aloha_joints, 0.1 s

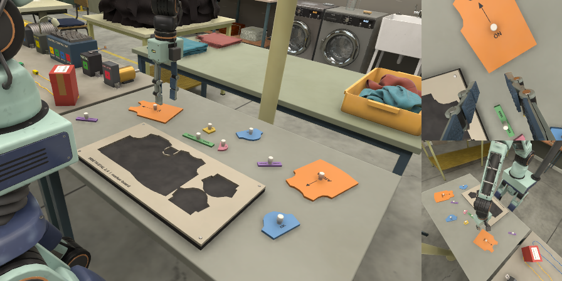R joints -3 48 17 94 -20 42 -58, 542 141 90, -1 -1 -100, 100 -4 -1, 50. Torso joints 387. Base. Camera -113 -548 498, 68 51 -52, 63 -77 7
[-0.053, 0.835, 0.305, 1.639, -0.347, 0.732, -1.007, 0.36, 0.387, 0.000, 0.000, 0.000]

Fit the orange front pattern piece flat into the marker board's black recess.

[-0.098, 0.911, 0.336, 1.545, -0.395, 0.756, -1.097, 0.36, 0.387, 0.000, 0.000, 0.000]
